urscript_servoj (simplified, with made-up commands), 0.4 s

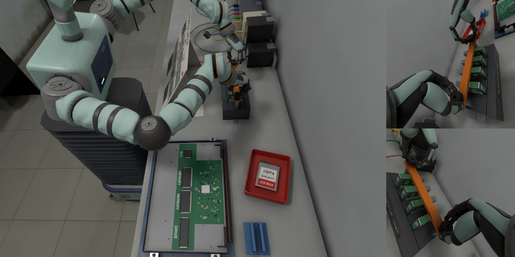R joints 89 46 -67 89 83 -76 67, 619 -63 115, 0 1 -100, 93 36 1, 23, tips 10 19 104, 20 54 105, 5 54 105. L joints 103 59 -93 88 107 -46 26, 620 130 116, 0 0 -100, -78 63 0, 23, tips 16 -18 105, 20 -54 106, 6 -54 105. Torso joints 194. Base. Camera 532 -664 743, -10 58 -81, 99 4 -9
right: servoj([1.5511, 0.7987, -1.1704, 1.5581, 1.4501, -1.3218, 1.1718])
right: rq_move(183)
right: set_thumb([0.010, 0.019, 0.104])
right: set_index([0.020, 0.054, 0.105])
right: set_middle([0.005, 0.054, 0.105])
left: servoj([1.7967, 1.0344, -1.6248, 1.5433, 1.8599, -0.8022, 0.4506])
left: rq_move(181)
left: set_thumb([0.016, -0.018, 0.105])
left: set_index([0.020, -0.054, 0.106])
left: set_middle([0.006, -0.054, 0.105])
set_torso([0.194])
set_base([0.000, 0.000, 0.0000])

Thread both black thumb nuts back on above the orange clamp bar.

right: servoj([1.5707, 0.6985, -1.1536, 1.3757, 1.4841, -1.2747, 1.0051])
right: rq_move(157)
right: set_thumb([0.012, 0.015, 0.104])
right: set_index([0.020, 0.063, 0.105])
right: set_middle([0.005, 0.062, 0.105])
left: servoj([1.8006, 0.9278, -1.6188, 1.3827, 1.8875, -0.8341, 0.4629])
left: rq_move(155)
left: set_thumb([0.014, -0.014, 0.104])
left: set_index([0.020, -0.063, 0.106])
left: set_middle([0.006, -0.062, 0.105])
set_base([0.000, 0.000, 0.0003])
